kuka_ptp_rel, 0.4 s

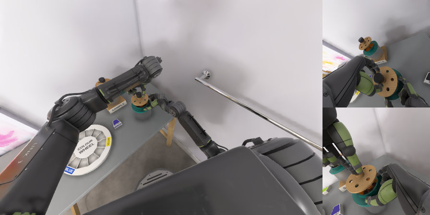R joints 6 16 -16 112 23 -48 62, 512 -85 104, 32 77 -55, 93 -37 3, 47, tips 19 4 125, 16 89 126, 6 43 74, -10 40 65, -22 39 59. L joints 77 -8 -77 69 38 -115 110, 526 -51 185, 0 0 -100, -69 -73 0, 36, tips 15 -21 124, 24 -73 126, 7 -73 125, -10 -40 66, -21 -39 60. Torso joints 447. Base. Camera 89 -27 609, 57 -21 -79, -34 -94 0

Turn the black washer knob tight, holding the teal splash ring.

R: PTP_REL {A1 0.05, A2 -0.06, A3 -0.03, A4 0.04, A5 -0.08, A6 -0.11, A7 0.02}
R: GRIP(24.4)
R: SET_thumb({thumb_x 3.0, thumb_y 7.5, thumb_z -1.2})
R: SET_index({index_x 2.1, index_y -8.7, index_z -1.1})
R: SET_middle({middle_x -0.1, middle_y 0.1, middle_z -3.6})
R: SET_ring({ring_x 0.1, ring_y -0.9, ring_z -4.4})
R: SET_little({little_x 1.1, little_y 1.2, little_z -3.5})
L: PTP_REL {A1 1.31, A2 0.35, A3 -2.02, A4 -0.24, A5 2.32, A6 1.47, A7 0.64}
L: GRIP(24.2)
L: SET_thumb({thumb_x 0.1, thumb_y -4.9, thumb_z 0.0})
L: SET_index({index_x 0.0, index_y 9.1, index_z -0.9})
L: SET_middle({middle_x 0.0, middle_y 6.1, middle_z 0.0})
